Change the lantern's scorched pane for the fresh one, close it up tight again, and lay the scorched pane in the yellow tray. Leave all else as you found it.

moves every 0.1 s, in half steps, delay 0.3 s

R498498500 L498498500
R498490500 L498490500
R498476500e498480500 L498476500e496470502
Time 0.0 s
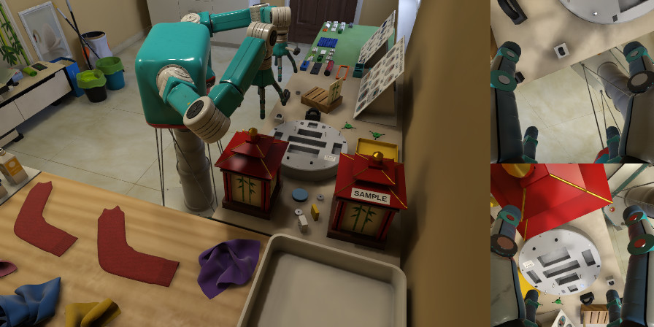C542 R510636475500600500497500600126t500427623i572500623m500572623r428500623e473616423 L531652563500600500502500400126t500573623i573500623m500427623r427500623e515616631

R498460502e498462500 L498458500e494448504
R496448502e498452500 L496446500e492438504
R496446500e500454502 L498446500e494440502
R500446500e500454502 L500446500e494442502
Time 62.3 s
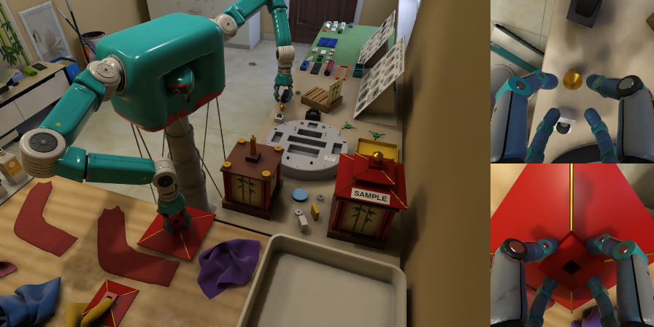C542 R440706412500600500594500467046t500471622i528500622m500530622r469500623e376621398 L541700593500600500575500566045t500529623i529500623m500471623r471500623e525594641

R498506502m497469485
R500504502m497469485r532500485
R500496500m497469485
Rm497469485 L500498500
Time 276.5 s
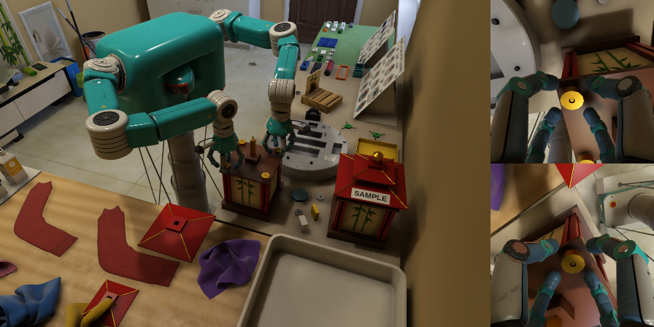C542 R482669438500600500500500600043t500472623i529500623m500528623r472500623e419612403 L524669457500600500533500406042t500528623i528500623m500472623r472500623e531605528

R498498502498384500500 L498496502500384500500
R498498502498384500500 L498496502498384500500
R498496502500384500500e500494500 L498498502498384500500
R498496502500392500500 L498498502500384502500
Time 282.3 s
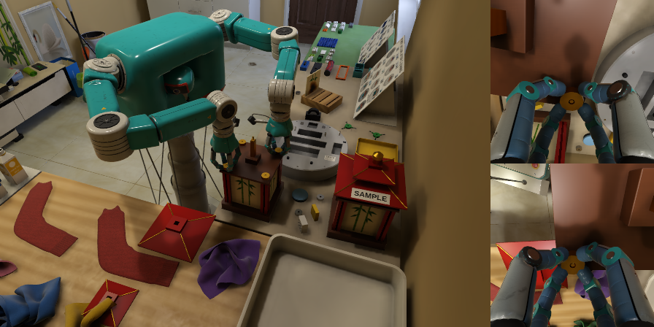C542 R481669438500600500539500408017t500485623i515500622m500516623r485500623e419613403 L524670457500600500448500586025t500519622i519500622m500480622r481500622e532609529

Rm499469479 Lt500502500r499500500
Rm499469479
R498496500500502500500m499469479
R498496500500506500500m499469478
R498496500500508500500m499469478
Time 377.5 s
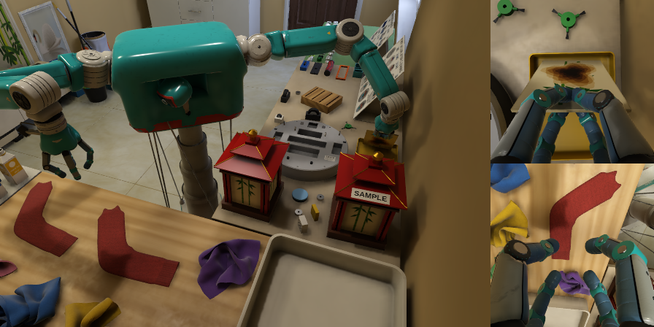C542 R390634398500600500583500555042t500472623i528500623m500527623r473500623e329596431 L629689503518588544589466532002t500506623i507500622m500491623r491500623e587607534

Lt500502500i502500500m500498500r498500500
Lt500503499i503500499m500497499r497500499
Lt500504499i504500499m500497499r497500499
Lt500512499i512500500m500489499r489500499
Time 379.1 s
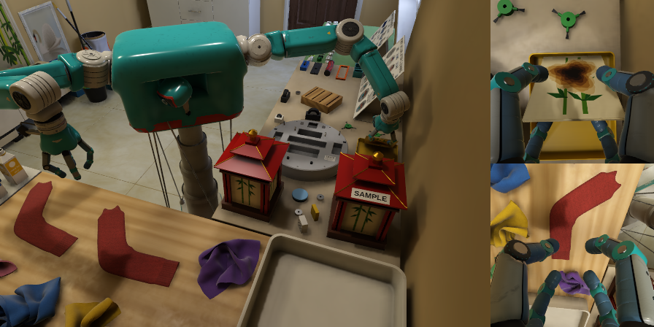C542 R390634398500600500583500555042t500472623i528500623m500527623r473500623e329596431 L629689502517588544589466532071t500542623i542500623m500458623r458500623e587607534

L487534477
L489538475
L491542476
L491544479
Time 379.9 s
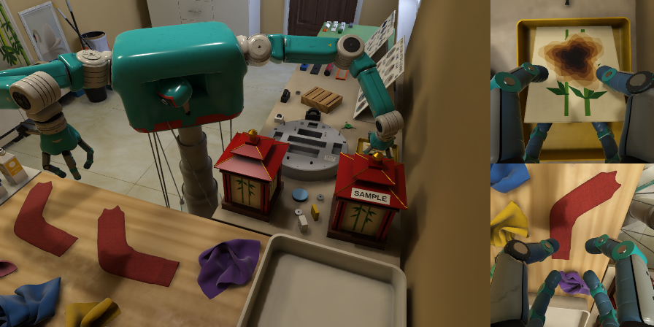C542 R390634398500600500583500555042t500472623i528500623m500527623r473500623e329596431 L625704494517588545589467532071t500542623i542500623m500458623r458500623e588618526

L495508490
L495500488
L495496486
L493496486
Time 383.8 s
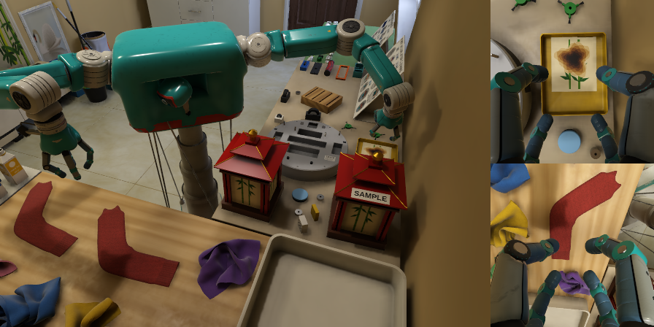C542 R390634398500600500583500555042t500472623i528500623m500527623r473500623e329596431 L622674488518588544589466532071t500542623i542500623m500458623r458500623e587605529

done
